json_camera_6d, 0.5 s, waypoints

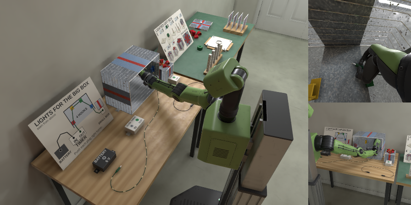R -196 -241 1670, -98 -6 17, 3 -98 -19, 0, tips 17 35 106, 19 55 109, 7 45 63, -10 43 56. Base. Camera 1133, -1 -73 -68
{"arm": {"position": [-0.196, -0.241, 1.670], "rotation": [-0.183, 0.185, -0.966, 0.026, -0.981, -0.192], "gripper": 0.000, "thumb": [0.017, 0.035, 0.106], "index": [0.019, 0.055, 0.109], "middle": [0.007, 0.045, 0.063], "ring": [-0.010, 0.043, 0.056]}, "base": [0.000, 0.000, 0.000]}

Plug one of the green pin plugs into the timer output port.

{"arm": {"position": [-0.202, -0.214, 1.681], "rotation": [-0.270, 0.300, -0.915, -0.032, -0.952, -0.303], "gripper": 0.000, "thumb": [0.020, 0.055, 0.094], "index": [0.023, 0.036, 0.094], "middle": [0.007, 0.045, 0.063], "ring": [-0.010, 0.043, 0.056]}, "base": [0.000, 0.000, 0.001]}
